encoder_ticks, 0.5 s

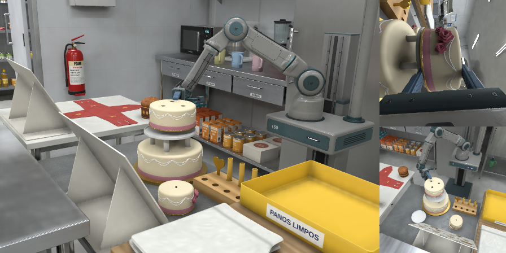R joints 44 53 12 96 -91 -79 120, 647 -147 202, 66 75 -2, 0 3 100, 73. Torso joints 512. Base. Camera 1428 991 557, -57 -77 -29, -81 59 2
2548,2649,2179,3143,1009,1151,3416,73,512,0,0,2048

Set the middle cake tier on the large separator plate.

2556,2671,2184,3135,1013,1131,3399,63,512,0,0,2048
